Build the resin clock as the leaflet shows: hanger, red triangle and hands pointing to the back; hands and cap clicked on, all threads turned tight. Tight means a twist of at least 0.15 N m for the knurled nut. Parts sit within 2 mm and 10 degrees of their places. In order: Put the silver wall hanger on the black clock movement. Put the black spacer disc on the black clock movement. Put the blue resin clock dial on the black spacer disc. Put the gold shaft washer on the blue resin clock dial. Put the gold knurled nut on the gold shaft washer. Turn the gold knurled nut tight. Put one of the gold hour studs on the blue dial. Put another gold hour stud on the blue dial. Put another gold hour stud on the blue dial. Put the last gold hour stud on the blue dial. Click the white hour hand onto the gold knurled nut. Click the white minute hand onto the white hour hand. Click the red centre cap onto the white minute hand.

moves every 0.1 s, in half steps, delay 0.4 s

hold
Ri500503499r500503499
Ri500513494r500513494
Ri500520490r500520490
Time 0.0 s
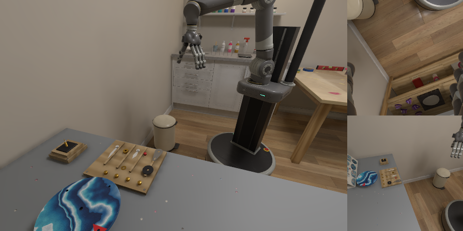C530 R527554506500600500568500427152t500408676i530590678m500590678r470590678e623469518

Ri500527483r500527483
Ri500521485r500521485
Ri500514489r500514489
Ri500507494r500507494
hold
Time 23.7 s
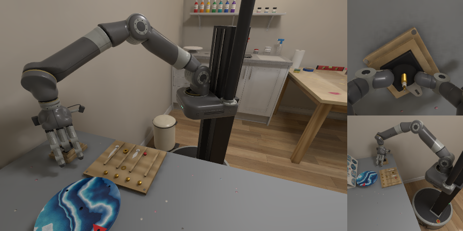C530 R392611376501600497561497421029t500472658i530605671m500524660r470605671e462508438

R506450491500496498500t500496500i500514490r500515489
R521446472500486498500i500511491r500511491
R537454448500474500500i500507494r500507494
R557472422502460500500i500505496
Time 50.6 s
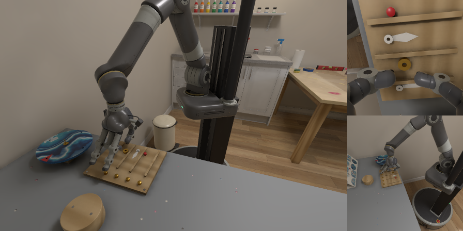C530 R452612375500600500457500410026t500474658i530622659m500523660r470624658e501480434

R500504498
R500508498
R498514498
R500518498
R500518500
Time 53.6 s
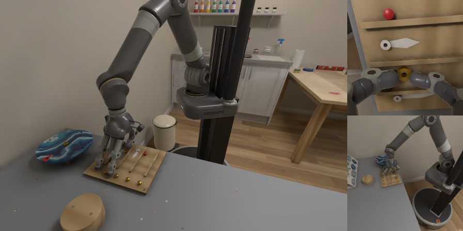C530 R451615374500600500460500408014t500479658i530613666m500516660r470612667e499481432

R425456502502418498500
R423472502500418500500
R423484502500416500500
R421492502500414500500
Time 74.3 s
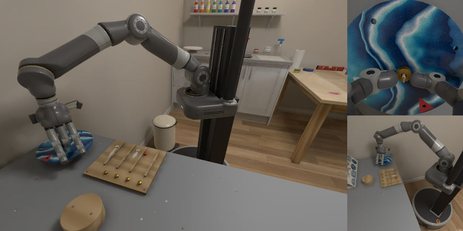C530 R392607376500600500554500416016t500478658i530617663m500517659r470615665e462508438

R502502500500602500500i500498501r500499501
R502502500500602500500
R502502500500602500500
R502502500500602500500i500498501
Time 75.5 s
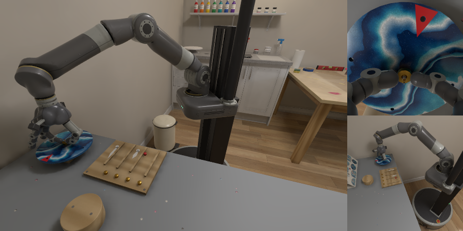C530 R392608376500600500403500524015t500479658i530610668m500517660r470611668e471506425

R502502500500608500500m500497499
R502502500500608500500
R502502500500608500500
R502502500500608500500
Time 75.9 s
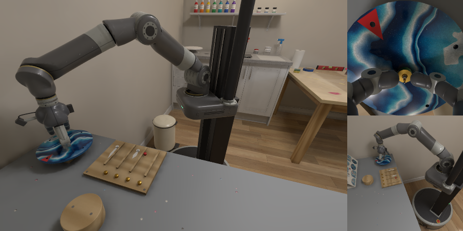C530 R392607376500600500451500587015t500479657i530610668m500518660r470611668e474506420

R502502500500608500500
R502502498500608500500
R502502498502598500500
R502502498502578500500
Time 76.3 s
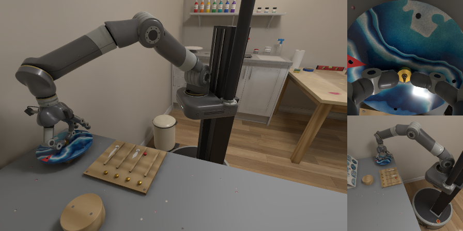C530 R392607376500600500532500595015t500479657i530610668m500517660r470611668e478508415

R502502498500552500500
R502500500500522500500
R502502500500504500500
hold
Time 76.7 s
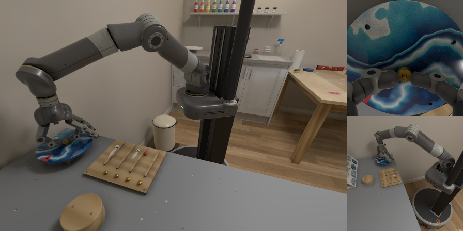C530 R392607376500600500589500546015t500479657i530610668m500517660r470611668e481510409

hold
Rt500501500m500499500
Rm500499500
Rt500499500m500501500
Rt500498500m500502500
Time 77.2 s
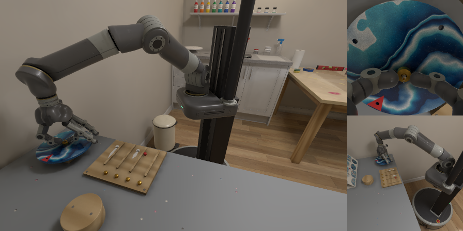C530 R393607376500600500595500530015t500478658i530610668m500517660r470611668e482511408

hold
Rm500502500
R498498500500492500500t500499500
R498498500500470500500
R498498502500444500500t500501500i500505497m500501500r500505497
R498500502500418500500i500509493r500509493
R500500502500400500500i500511492m500501500r500510492
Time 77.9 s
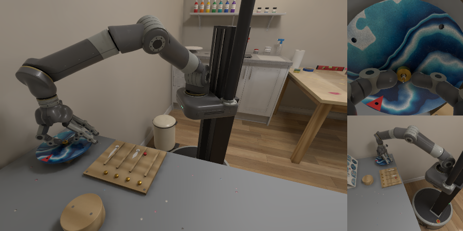C530 R393608376500600500595500531019t500477658i530610668m500519660r470611668e482511408

R500500502500392500500i500509493r500505496
R498498500500392500500
R498498500500392500500i500502498r500505496
R498500500500392500500r500504496
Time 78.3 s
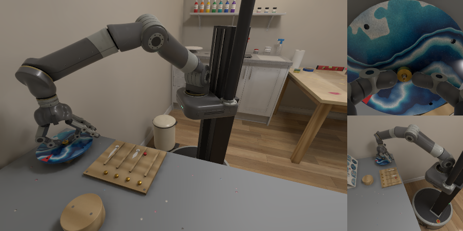C530 R393608376500600500568500573019t500477658i530616664m500520660r470617664e479509413

R500500500500392498500i500501499r500504497
R500498500500392498500i500501499r500504496
R498500500498392500500r500503497
R498500500498394500500
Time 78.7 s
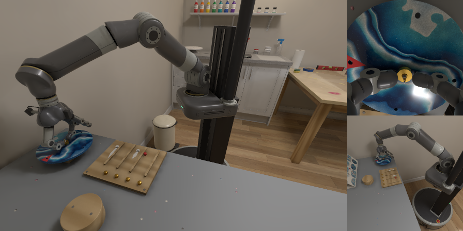C530 R392608376500600501492499600019t500478658i530623658m500520660r470621660e476506418

R500500498500396500500
R500500498500398500500
R500500500500398500500
R500500500500398500500
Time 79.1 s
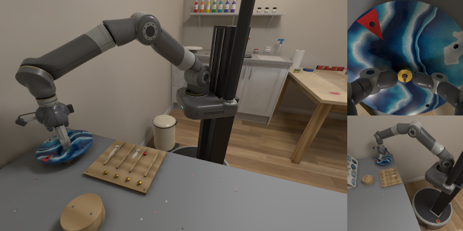C530 R392608376500600500420500560019t500478658i530624657m500520660r470624657e472505424

R500500500500398500500
R500500500502398500500
R502500500502398500500
R502500498500396498500
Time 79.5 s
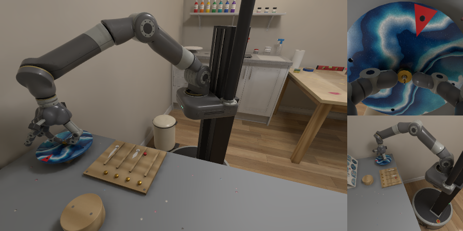C530 R392608376499600500401499485019t500478658i530624657m500520660r470624657e469505429

R500500500500398498500
R500500500500398500500
R502500500500398500500
R502500500500398500500
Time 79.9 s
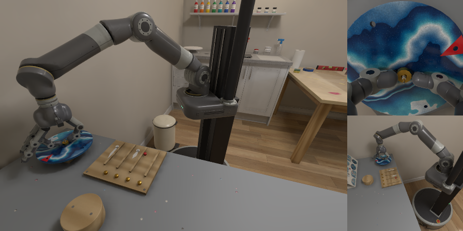C530 R392608376500600500441500419019t500478658i530624657m500520660r470624657e466506433

R500500500500398500500
R502500500500398500500
R502500502500398500500
R500500502500398500500
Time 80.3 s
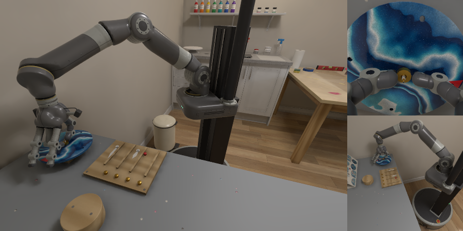C530 R392608376500600500517500401019t500478658i530624657m500520660r470624657e463507437

R500500500500398500500e482512522
R500502502502398500500e468524538
R500500502500408500500e464532545
R500500500500428498500
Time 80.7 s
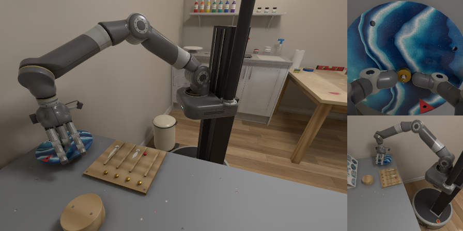C530 R393608376500600500582500443019t500477658i530624657m500520660r470624657e461508441

R500500500500452500500e488512512
R502500498500478500500
hold
hold
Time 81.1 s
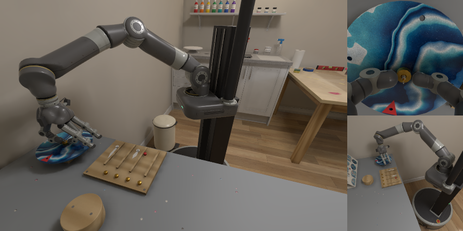C530 R392608376500600500599500512019t500477658i530624657m500520660r470624657e455513448

hold
R500500502500524500500m500495500
R500500500500550500500
R502500498500576500500e521478472
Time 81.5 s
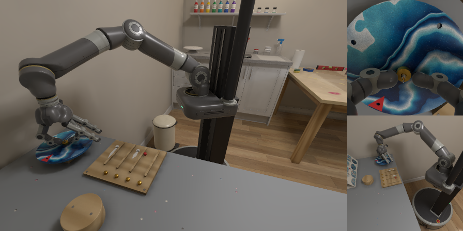C530 R393608376500600500596500528019t500477658i530624657m500520660r470624657e454514449

R500500500500598500500m500499500e538468450
R500500500500606500500t500502499i500496503m500498499r500496503
R500500500500604500500i500494505r500493506
R498500500500602500500t500503499i500494505m500498499r500493506
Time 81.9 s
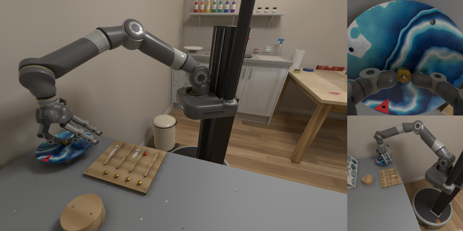C530 R393608376500600500600500502016t500477658i530624657m500517660r470624657e456511446

R500500498500602502500t500502500i500495504r500493505
R500500500500602502500i500494505r500493505
R500500500500604500500i500494505
R498500500500604500500i500495504r500497502
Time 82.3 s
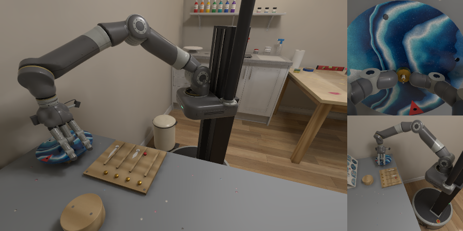C530 R393608376500600500571500430015t500478657i530620660m500516660r470620661e461508439

R498500500500602500500
R498500500500602500500
R500500502500602500500
R500500502500602500500
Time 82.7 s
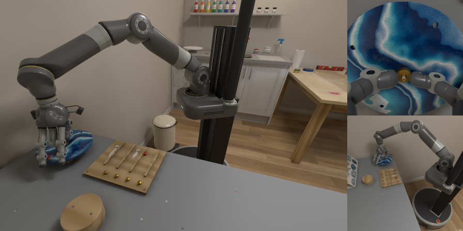C530 R392608376500600500499500400015t500478658i530614666m500517660r470612666e464507435

R500500502500602500500
R500502502500602500500i500499500r500499501
R500500502500604502500
R500500502500604502500i500499500
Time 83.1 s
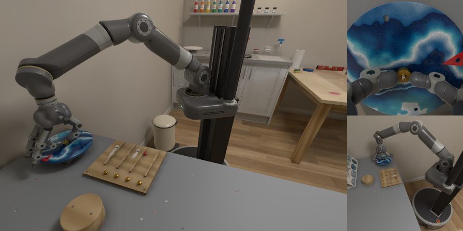C530 R392607376500600500428500430015t500478658i530612667m500517660r470611667e467506431

R500502502500602500500
R502502502500602500500
R502502502500606500500
R502500502500608500500
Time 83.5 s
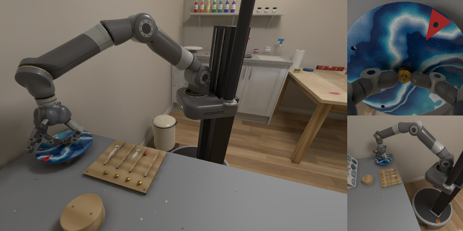C530 R392607376500600500400500503015t500479658i530610668m500517660r470611668e470506427

R504500501500608500500
R504502501500606500500
R504502499500606500500
R504502499500608500500
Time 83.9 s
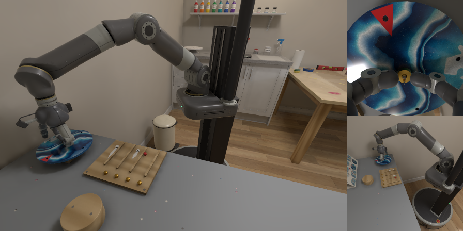C530 R392607376500600500433500574015t500479658i530610668m500517660r470610668e473506422

R504502499500608502500
R502502498502608500500
R500500498502608500500
R500500498500600500500t500502499m500497499
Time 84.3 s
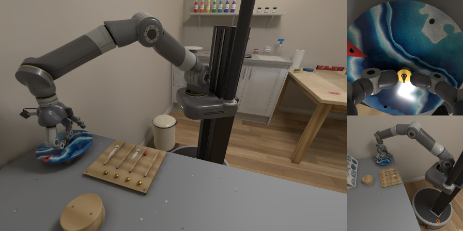C530 R392607377500600500509500600015t500478658i530610668m500517660r470610668e477507416

R502500500500578502500
R500500500500554500500
R500500500500526500500
hold
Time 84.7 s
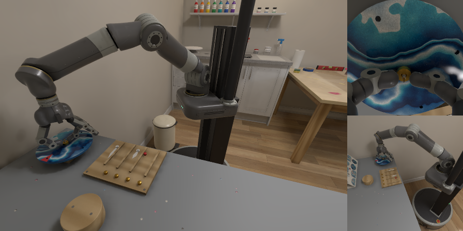C530 R392608376500600500580500560014t500479658i530610668m500516660r470610668e481510410

hold
R500500500500476500500t500501499m500498499
R500500500500450500500t500501500m500499500
R498502502500424500500t500499500m500501500
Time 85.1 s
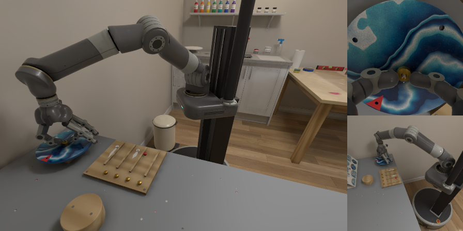C530 R393607376500600500595500530014t500479658i530610668m500516660r470610668e482511408

R498502502500402500500t500497500m500503500
R498502502500394500500t500496500m500504500
R500500500500392500500
R500500500500392500500t500499500i500501499m500502500r500501499
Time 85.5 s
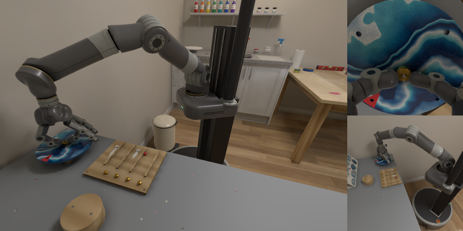C530 R393608376500600500584500554014t500479658i530610668m500516660r470610668e480509411

R498500500500392500500i500508495m500502500r500507495
R498500500500392500500t500501500i500510493r500511492
R498500500500392498500i500510493r500511492
R500500500500392498500i500507494r500507494
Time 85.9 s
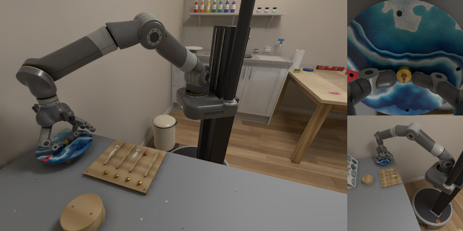C530 R392608376500600500518500598021t500475658i530610668m500520660r470610668e477507417

R500500500500394500500r500504497
R500500500500396500500i500502498r500502498
R500500498500396500500r500505496
R498502498500398500500i500501499
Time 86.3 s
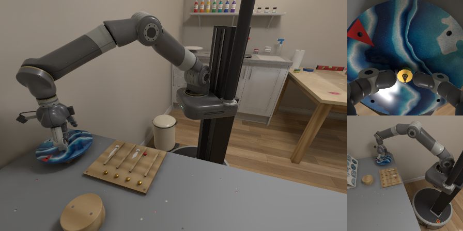C530 R392608376500600500440500580022t500476658i530621660m500521660r470622659e473506422

R500500500500398498500r500502498
R500500500500396498500
R500500500500398500500
R502500500500398500500
